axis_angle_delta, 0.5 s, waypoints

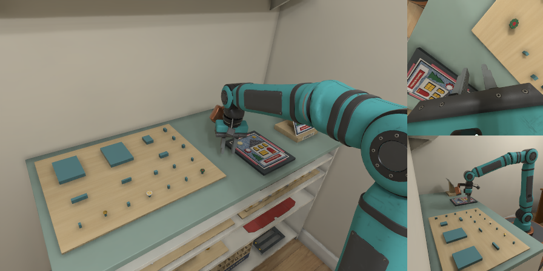R 539 -370 845, 0 0 -100, 81 58 0, 30. Camera 247 365 1417, 40 -73 -55, -85 -52 8

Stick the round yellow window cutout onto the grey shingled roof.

position: 7.5 18.7 -0.1; rotation: 0.02 -0.01 1.00 19.2
